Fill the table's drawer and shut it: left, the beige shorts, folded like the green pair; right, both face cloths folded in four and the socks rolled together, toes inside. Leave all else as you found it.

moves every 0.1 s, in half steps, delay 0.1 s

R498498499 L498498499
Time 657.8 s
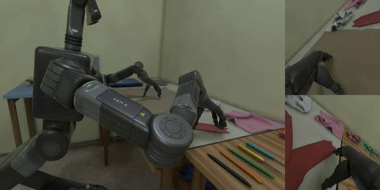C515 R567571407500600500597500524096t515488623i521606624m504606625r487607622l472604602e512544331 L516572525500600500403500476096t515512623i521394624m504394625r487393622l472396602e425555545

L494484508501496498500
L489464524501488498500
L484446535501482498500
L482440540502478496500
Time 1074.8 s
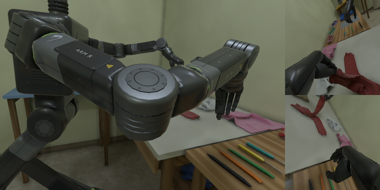C515 R565546380500600500542500591037t515521624i521573625m504573625r488573622l472575609e498516311 L549531492510599491428514568000t513456625i522449626m501449627r488454622l472451609e456498536

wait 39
L504508491500504500500
L512520483502508501500
L519528478502510501500
L519528478502510501500
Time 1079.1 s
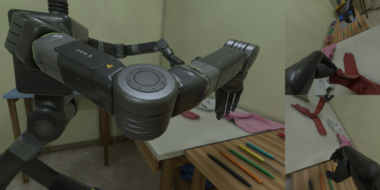C515 R565546380500600500542500591037t515521624i521573625m504573625r488573622l472575609e498516311 L551533490510599491430513570000t513456625i522448626m501449627r488454622l472451609e458499535

L517528477502510501500
L514526478502508501500
L514526478502508501500e526506481
L514526478502510501500e527504479
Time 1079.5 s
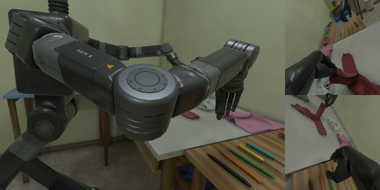C515 R565546380500600500542500591037t515521624i521573625m504573625r488573622l472575609e498516311 L555539486508599491435512575000t513456625i522448626m501449627r488454622l472451609e463501531

L516526479503510499500
L513528477502510501500
L513526477502510501500
L511524476502510501500
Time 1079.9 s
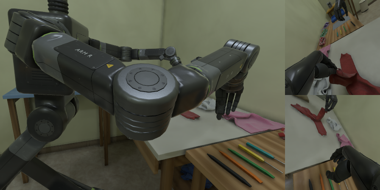C515 R565546380500600500542500591037t515521624i521573625m504573625r488573622l472575609e498516311 L558545481506599492440510579000t513456625i522448626m501449627r488454622l472451609e468503527

L510526478502510501500
L508526477502508501500
L506524476502506501500
L507524475503504499500
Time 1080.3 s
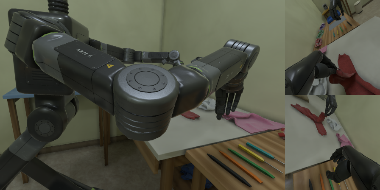C515 R565546380500600500542500591037t515521624i521573625m504573625r488573622l472575609e498516311 L561551477505600493445509583000t513456625i522448626m501449627r488454622l472451609e473506522

L507524475502502501500
L507526475504502502500
L507524475504502502500
L507524475
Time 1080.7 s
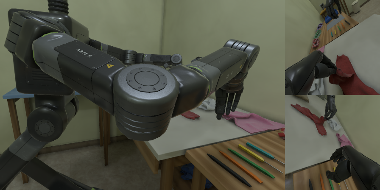C515 R565546380500600500542500591037t515521624i521573625m504573625r488573622l472575609e498516311 L563557472504600494447507585000t513456625i522448626m501449627r488454622l472451609e476508518

L505524474502504501500
L504526476
L505524474504502502500
L506524476504502502500
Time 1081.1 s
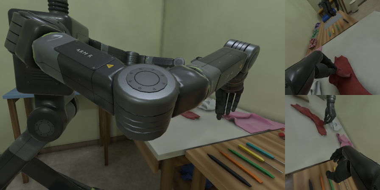C515 R565546380500600500542500591037t515521624i521573625m504573625r488573622l472575609e498516311 L564562467503600496449505586000t513456625i522448626m501449627r488454622l472451609e480511514

L507524475
L505526474502502501500
L505522474504502500500e516502474
L505522474504504500500e517502473
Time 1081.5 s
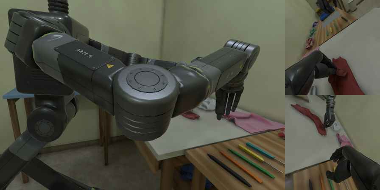C515 R565546380500600500542500591037t515521624i521573625m504573625r488573622l472575609e498516311 L566568462501600498450503587000t513456625i522448626m501449627r488454622l472451609e483513509

L505522474e517506473
L504522476502502501500
L502512486
hold
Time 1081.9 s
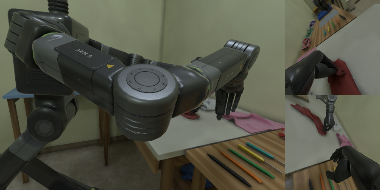C515 R565546380500600500542500591037t515521624i521573625m504573625r488573622l472575609e498516311 L568573456501600500452501588000t513456625i522448626m501449627r488454622l472451609e486514504

hold
hold
L498498499
Li497522490r500499500
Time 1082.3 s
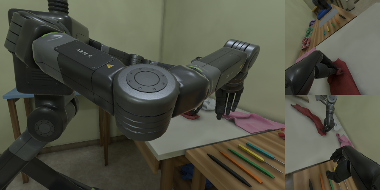C515 R565546380500600500542500591037t515521624i521573625m504573625r488573622l472575609e498516311 L568574456501600500452500588000t513456625i522448626m501449627r488454622l472451609e486514503

L499498497502502501500t504479491i498511495m503504497r500496500l498493501
L499496497501504503500t502508500i500490500m502487499r497480502l497481502
L500496496503504503500t502527500i500477500m501476499r499473501l500471500
L500496496504504502500t503530499i499478499m502476498r500472500
